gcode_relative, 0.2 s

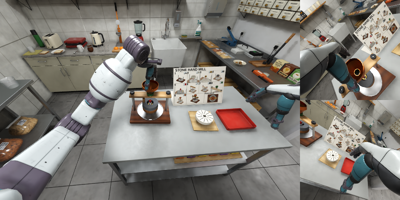R 453 -481 318, 0 0 -100, 100 0 0, 119, tips 21 -14 152, 34 130 154, 9 130 155. L 702 4 297, 0 0 -100, -95 31 0, 119, tips 21 12 152, 34 -128 154, 9 -129 154. Base. Head 1 44. Camera 131 1 687, 72 1 -69, 1 -100 0

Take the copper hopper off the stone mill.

T2 G91 G1 X0.5 Y-0.4 Z-14.6 A0.0 B0.0 C0.0 S112.2
T2 M100 (thumb) 0.1 -6.8 1.3
T2 M100 (index) 0.0 3.8 0.5
T2 M100 (middle) 0.0 3.0 0.0
